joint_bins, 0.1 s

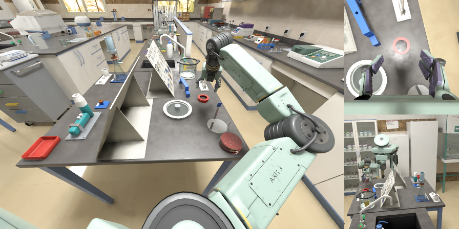R joints 44 100 -68 89 -96 95 40, 843 15 123, 41 3 -91, 9 -100 1, 88. Torso joints 612. Base. Camera 235 25 447, 70 22 -68, 30 -95 0

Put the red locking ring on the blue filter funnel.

124 126 124 122 127 126 124 186 128 128 128 128
